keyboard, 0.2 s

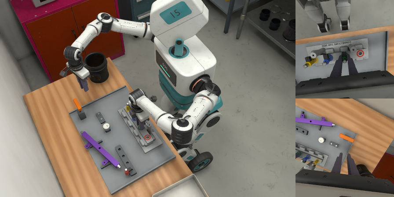R -397 1244 973, 0 100 0, -72 0 70, 19. L -105 1375 810, -1 100 0, 51 0 -86, 19. Base. Camera 1464, -4 81 58, 100 5 0

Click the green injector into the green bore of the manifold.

L> z15
